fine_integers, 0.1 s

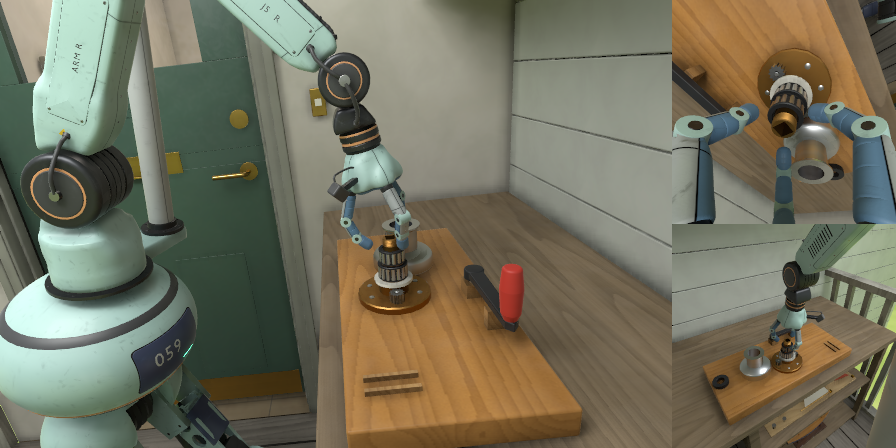R 427 150 152, 19 7 -98, -70 71 -8, 57, tips 0 -37 146, 32 18 146, -31 18 146. Camera 587 -465 414, -36 87 -34, 93 34 -11
42656,14999,15171,-11230,27194,-94,5722,0,-3708,14639,3184,1800,14621,-3148,1783,14643

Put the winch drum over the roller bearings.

42143,17408,17428,-12020,26465,-37,8755,0,-5199,14627,4497,2548,14611,-4496,2568,14634
